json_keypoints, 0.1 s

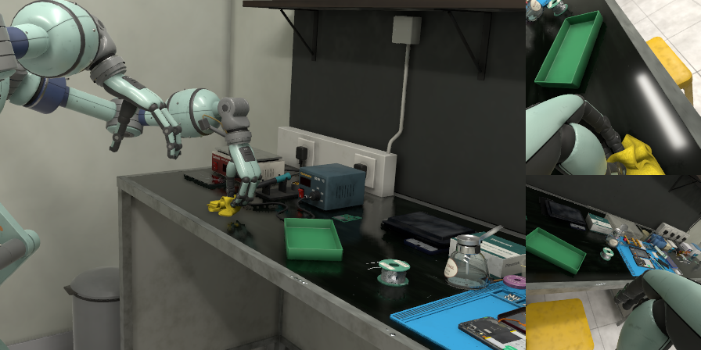R 482 15 227, 0 0 -100, 100 0 0, 96, tips 15 -12 123, 21 106 124, 4 106 125, -13 107 122. L 560 392 35, -29 20 -94, -76 55 35, 5, tips 15 -37 124, 23 -57 125, 6 -57 125, -10 -43 57. Camera 911 -1066 460, -18 95 -23, 98 20 4
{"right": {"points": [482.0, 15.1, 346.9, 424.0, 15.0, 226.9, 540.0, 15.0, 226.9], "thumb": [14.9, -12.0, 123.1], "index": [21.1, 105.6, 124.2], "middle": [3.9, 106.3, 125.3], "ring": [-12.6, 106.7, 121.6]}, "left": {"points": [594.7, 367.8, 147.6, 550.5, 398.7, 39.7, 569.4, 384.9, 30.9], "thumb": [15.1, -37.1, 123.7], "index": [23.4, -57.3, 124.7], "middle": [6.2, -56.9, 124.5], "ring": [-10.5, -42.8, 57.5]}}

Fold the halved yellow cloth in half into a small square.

{"right": {"points": [482.0, 15.1, 346.8, 424.1, 15.0, 226.8, 540.1, 15.1, 226.9]}, "left": {"points": [594.8, 367.9, 147.5, 541.7, 405.3, 43.8, 578.3, 378.6, 26.7], "thumb": [15.1, -23.9, 124.7], "index": [23.5, -69.6, 125.8], "middle": [6.2, -69.7, 125.6], "ring": [-10.0, -40.9, 64.0]}}
